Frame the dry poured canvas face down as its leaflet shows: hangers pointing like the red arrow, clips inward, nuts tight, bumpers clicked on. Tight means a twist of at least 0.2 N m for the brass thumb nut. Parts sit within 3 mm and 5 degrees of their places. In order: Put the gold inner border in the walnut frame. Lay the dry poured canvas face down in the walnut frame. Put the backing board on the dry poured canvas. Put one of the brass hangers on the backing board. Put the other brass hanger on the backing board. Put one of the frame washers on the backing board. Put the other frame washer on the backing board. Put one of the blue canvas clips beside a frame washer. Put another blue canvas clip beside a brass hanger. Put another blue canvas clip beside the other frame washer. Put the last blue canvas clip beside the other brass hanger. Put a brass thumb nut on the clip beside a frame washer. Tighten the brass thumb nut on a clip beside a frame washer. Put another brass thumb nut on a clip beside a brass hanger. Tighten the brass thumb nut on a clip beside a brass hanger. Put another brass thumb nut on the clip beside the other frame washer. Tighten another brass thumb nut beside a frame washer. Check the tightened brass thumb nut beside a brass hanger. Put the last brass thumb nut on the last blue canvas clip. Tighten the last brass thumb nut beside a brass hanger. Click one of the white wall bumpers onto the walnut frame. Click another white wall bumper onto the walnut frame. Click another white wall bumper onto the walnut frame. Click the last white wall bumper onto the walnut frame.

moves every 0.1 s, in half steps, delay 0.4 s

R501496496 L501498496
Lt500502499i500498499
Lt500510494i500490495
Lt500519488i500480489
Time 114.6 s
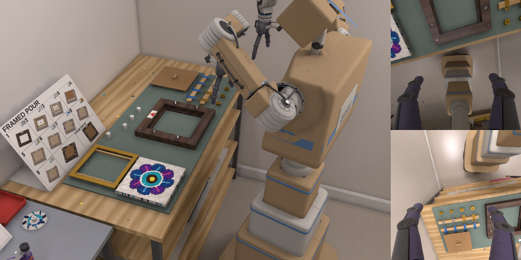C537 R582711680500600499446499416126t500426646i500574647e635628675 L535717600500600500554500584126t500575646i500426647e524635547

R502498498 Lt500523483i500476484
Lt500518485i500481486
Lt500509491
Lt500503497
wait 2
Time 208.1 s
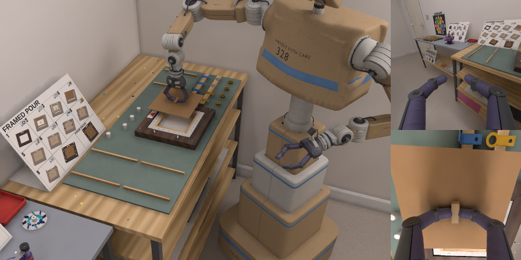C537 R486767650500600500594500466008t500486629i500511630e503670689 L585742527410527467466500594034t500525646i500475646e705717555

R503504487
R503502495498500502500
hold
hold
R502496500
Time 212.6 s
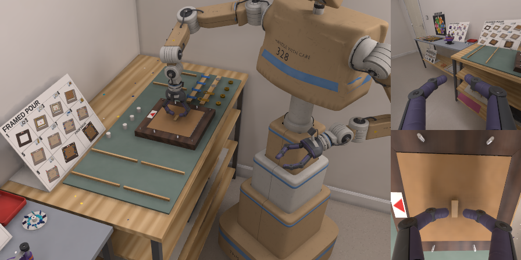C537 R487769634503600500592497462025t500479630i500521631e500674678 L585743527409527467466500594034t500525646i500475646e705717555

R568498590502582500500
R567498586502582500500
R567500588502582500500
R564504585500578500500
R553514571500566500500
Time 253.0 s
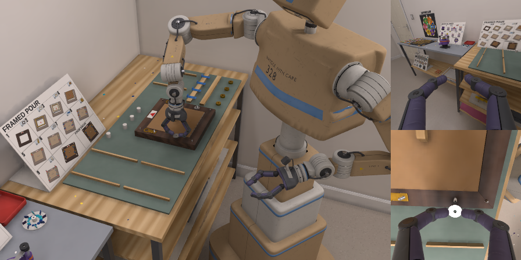C537 R488770596500600500594500465020t500480630i500517631e493670640 L555743493405527483483500598034t500525646i500475646e677717500

R504500511
R506500509502500500500
R506500511
R506502509
R503502505
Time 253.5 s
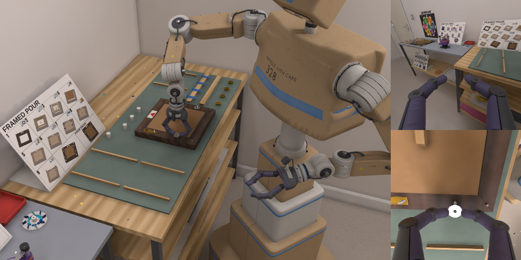C537 R489770598500600500594500465020t500480630i500517631e493670643 L555742493405527483483500598034t500525646i500475646e677717500

R500502500
hold
R502502500
hold
R504504501
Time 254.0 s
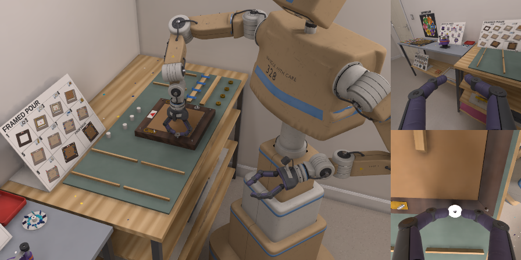C537 R489771600500600500594500465020t500480630i500517631e493670643 L555742493405527483483500598034t500525646i500475646e677717500

R502506500
R502508500
R502508500e499498494
R502508500
R502506500
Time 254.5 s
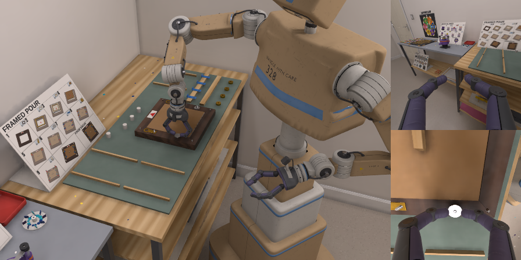C537 R489773600500600500594500465020t500480630i500517631e493671643 L555742493405527483483500598034t500525646i500475646e677717500

R502502502
hold
hold
hold
hold
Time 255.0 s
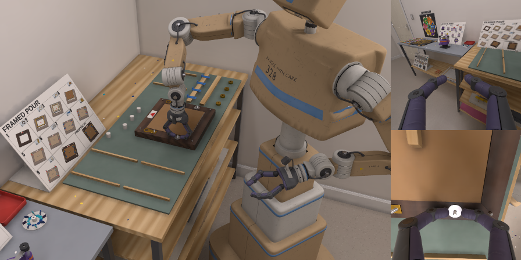C537 R489775600500600500594500465020t500480630i500517631e493672642 L555743493405527483483500598034t500525646i500475646e677717500

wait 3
Rt500508496i500488495
R502496500t500501500i500499500
Rt500498500i500502500
Rt500496500i500504500
Rt500494500i500507500
Rt500497500
hold
Rt500501500
hold
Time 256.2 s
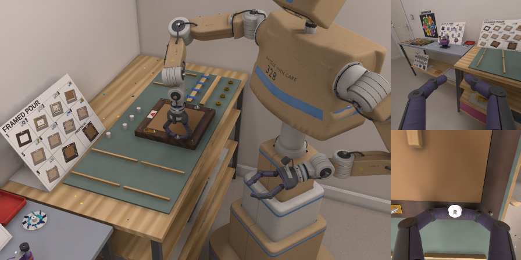C537 R489775600500600500594500465023t500478630i500518631e493672642 L555743493405527483483500598034t500525646i500475646e677717500

hold
R502496502t500499500
R502492502
R502484500t500498500i500502500
R502472500
R504464509500504500500t500502499i500497499
R505462525500514500500t500506498i500491497
